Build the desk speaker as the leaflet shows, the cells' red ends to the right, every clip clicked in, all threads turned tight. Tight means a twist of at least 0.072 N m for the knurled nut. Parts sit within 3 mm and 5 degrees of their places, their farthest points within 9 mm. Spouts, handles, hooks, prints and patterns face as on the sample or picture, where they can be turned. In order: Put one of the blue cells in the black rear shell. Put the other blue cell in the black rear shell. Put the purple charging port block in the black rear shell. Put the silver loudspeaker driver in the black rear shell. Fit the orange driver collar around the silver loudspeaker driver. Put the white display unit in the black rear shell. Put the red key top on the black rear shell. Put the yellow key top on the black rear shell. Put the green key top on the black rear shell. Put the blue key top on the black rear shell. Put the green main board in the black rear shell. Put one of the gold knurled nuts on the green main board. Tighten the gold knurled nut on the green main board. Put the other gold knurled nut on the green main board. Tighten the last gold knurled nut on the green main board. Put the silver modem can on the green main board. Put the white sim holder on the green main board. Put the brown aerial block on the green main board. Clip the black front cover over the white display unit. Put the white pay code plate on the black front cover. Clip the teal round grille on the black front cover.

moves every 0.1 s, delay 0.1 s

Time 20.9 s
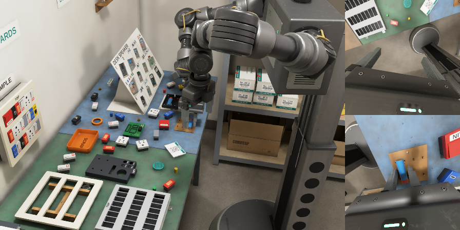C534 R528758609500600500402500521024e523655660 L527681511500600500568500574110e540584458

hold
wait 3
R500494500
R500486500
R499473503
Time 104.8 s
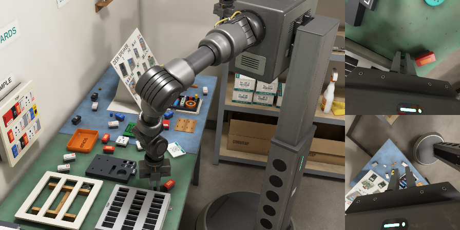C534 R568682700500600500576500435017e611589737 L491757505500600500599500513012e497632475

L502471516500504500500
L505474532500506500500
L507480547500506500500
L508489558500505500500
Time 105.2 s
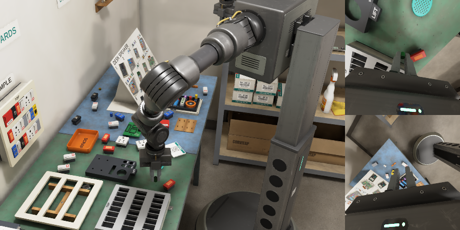C534 R569681700500600500576500435017e611589737 L492747510500600500600500509012e500628472

L507495560499504500500
L508500560499503500500e460525546
L509502560500503500500
L508503560500503500500
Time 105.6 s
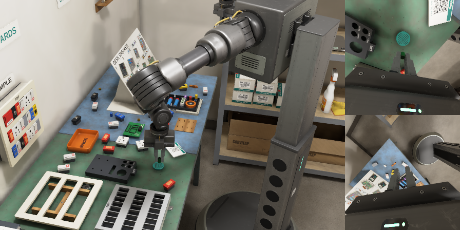C534 R568682700500600500576500435017e611589737 L495744533500600500600500503012e487636485

L509504559500503499500
L509505560500503500500
L510504560500502500500e475520572
L510503559500502500500e480515573
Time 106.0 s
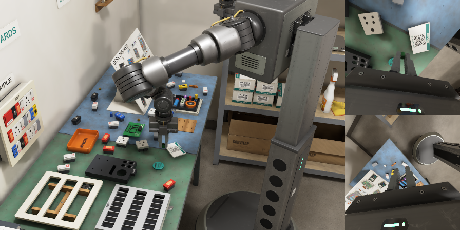C534 R568682700500600500576500435017e611589737 L498746557500600500600500499012e474646509

L511503559500502500500
L513502560500503500500
L514501559
L516499558500502500500
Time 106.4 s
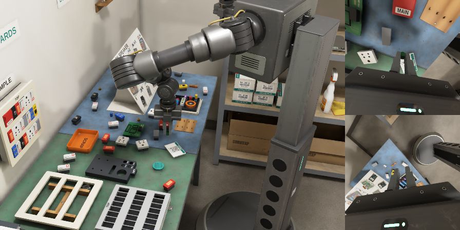C534 R568682700500600500576500435017e611589737 L502747581500600500600500496012e468652538

L517497558500502500500
L519495558500503500500e507494569
L520493557e511487570
L521493556500503500500e515488565
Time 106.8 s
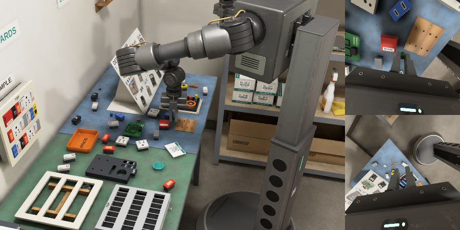C534 R568682700500600500576500435017e611589737 L509746604500600500600500493012e469653565

R501500500 L522492556500503500500e519493557
L522492556501504500500e522488556
L521491555501504500500e525482556
L521491555500504500500e528485552
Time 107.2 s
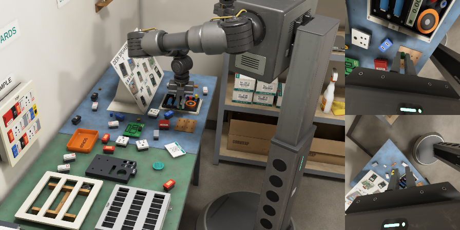C534 R569682700500600500576500435017e611589737 L517743626500600500599500489012e477649589

L521491556500504500500e531491547
L521496555500505500500e533496542
L520501551501505500500
L515509539501504500500
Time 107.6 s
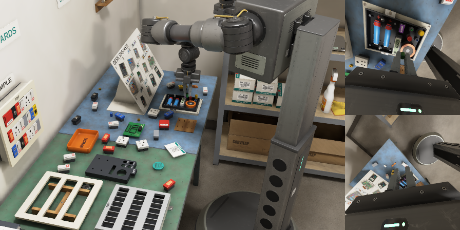C534 R569682700500600500576500435017e611590737 L525740648500600499598500483012e488644609

L510515526501503500500
L504515512
L501510504
hold
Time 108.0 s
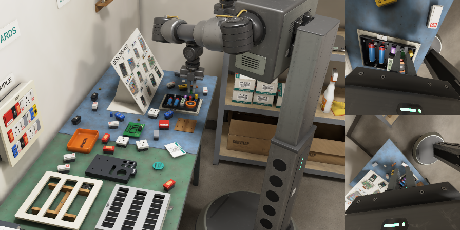C534 R569682700500600500576500435017e611590737 L530745660500600500598500478012e498648617

hold
hold
hold
L501504500
L501508499
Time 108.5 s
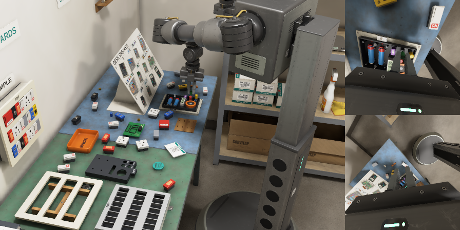C534 R569682700500600500576500435017e611590737 L530746660500600500598500478012e498648617

L501511499
L500511499
L500512500
L500516500
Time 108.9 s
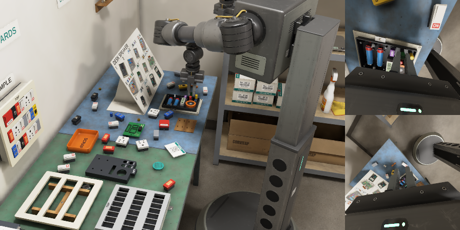C534 R569681700500600500576500435017e611589737 L530748660500600500598500478012e499650617

L500519500
L499519499
L501511500
hold
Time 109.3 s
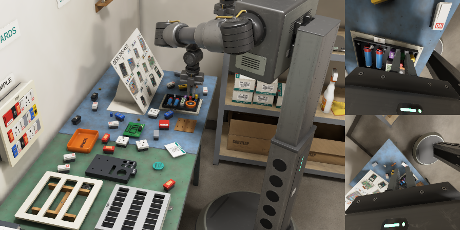C534 R569682700500600500576500435017e611590737 L530751660500600500598500478012e500652617

hold
hold
hold
L501504500
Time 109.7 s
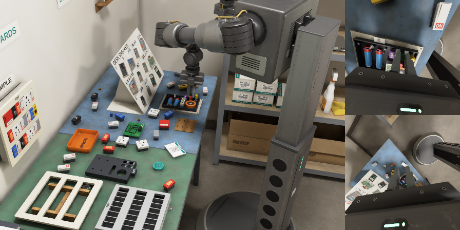C534 R569681700500600500576500435017e611590737 L530751660500600500598501478012e500652617

L501500500
L501499500
L501498500
R500499499
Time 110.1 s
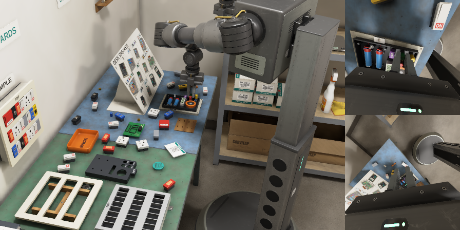C534 R568682700500600500576500435017e611590737 L530751660500600500598500478012e499652616

hold
hold
L500498500500500500510
L500498500500500500505
hold
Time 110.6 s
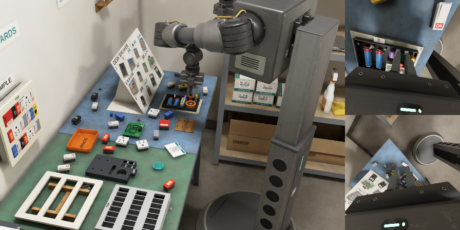C534 R568681700500600500576500435017e611589737 L530751660500600500598500479012e499652616

L500499499
L502496499
L500490499
L495483495501497501500e490486497
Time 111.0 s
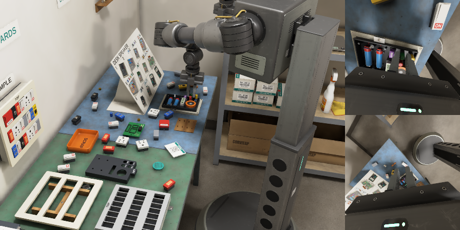C534 R568681700500600500576500435017e611589737 L530750660500600500598500479017e499652616

L487479486502493501500
L476480474502489502512
L468486462503487502500
L461493455504486502500
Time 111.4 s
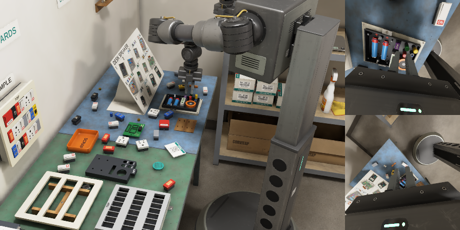C534 R569682700500600500576500435017e611590737 L526743655498600502599502486020e492646612

L459499453504486502500e461498448
L460502455504487501500e467498448
R501500500 L459504455504487501500e470497445
L458505457504487501500e474500442
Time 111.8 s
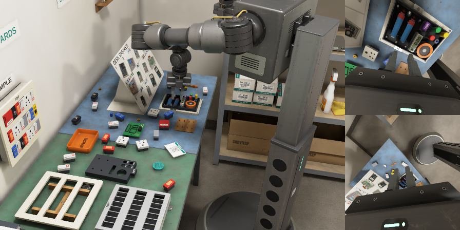C534 R568681700500600500576500435017e611589737 L510741637495600507600505506029e477645592

L456505458504487502500e478501440
R500500500 L453506460504487501500e482500439
L451506463504488501500e486498440
L448507466504489501500e491499443
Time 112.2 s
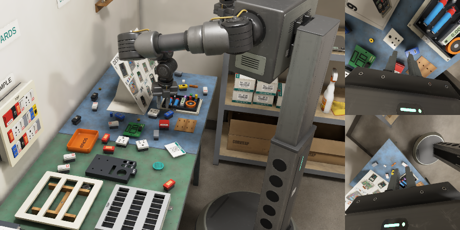C534 R569681700500600500576500435017e611589737 L493743621491599512597506523029e468645569

R500500500 L446508471504489501500e495499450
R500500500 L443507479504489501500e497497460
L441505489505488501500e499498473
L441501502506486500500e500499487
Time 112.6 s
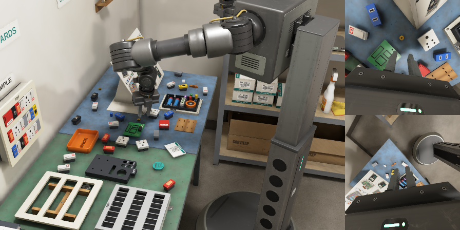C534 R569682700500600500576500435017e611590737 L471746609488598515592505539029e465644548

L443497516507483500500e500501502
L447494529507483500500e501503516
L454494537507485500500e501504528
L462498537505490500500
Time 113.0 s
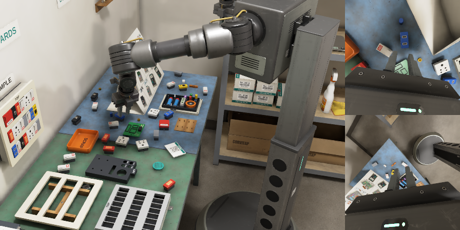C534 R568681700500600500576500435017e611589737 L449746613485597521582501557029e465644548

L473506528501497501500
L484509517499502501500
L492509509498504501500
L497505503
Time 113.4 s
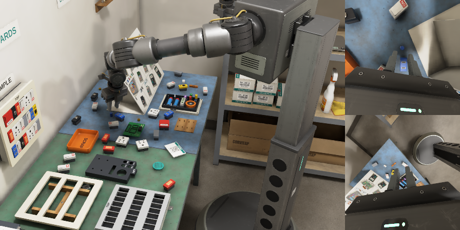C534 R568682700500600500576500435017e611589737 L437747624483596522578499563029e467647560

hold
hold
hold
L499506501500501500494
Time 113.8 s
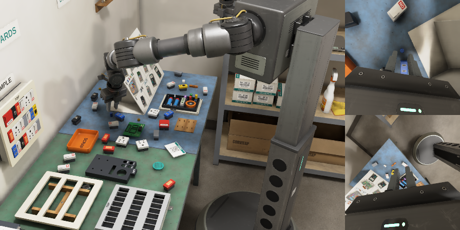C534 R568681700500600500576500435017e611590737 L436749625483596522579500561029e467648562

L498512502
L497519503
L496520503
L497516503
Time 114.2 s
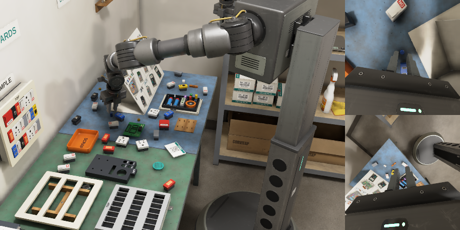C534 R568681700500600500576500435017e611590737 L435753626483596522580500561023e468651564

L499510502
hold
L500501500
hold
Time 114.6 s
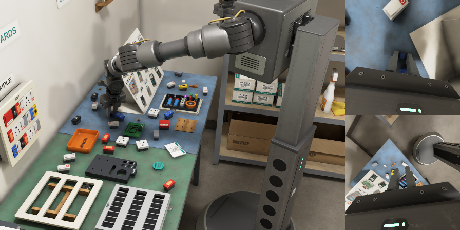C534 R568682700500600500576500435017e611590737 L434758627483596522580500561023e470654567

L500500500500500500477
hold
hold
hold
hold
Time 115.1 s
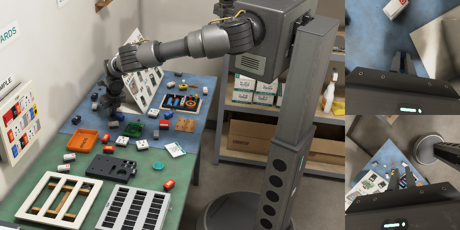C534 R568682700500600500576500435017e611590737 L434758627483596522580500561012e470654567

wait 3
L501492499
L501485499
L501478498500502500500
L503476497499504500500e493480490
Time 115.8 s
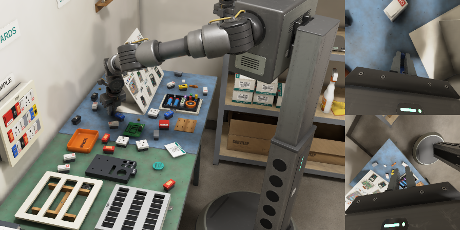C534 R568682700500600500576500435017e611590737 L435755627483596522580500561012e469653566

L506476495499511499500e492478490
L509478493498516499500e493478488
L518480485499518499500e492481476
L530483478499516499500e492482469
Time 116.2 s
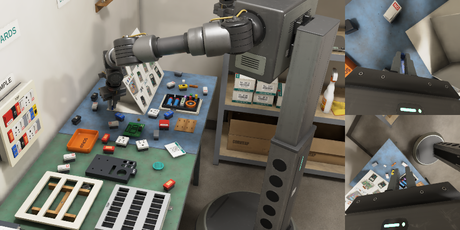C534 R568682700500600500576500435017e611589737 L437746625486596523587500550012e466645561

L542490473
L551496476500501500500
L557502487500499500500
L561504501500502499500e501505499
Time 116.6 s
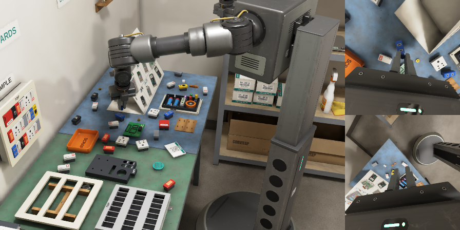C534 R568681700500600500576500435017e611590737 L451741616490597523593501538012e464640548

L560506514500505499500
L559506522499507499500
L557505527499509500500
L556502529500510500500e507510541
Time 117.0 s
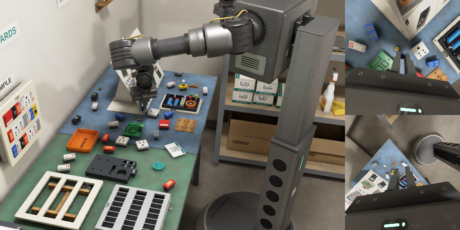C534 R568682700500600500576500435017e611589737 L475743619491597524594500533012e465644552

L556499528500511499500e508505543
L556496529500512499500
L555493530500512500500
L554491531500513500500
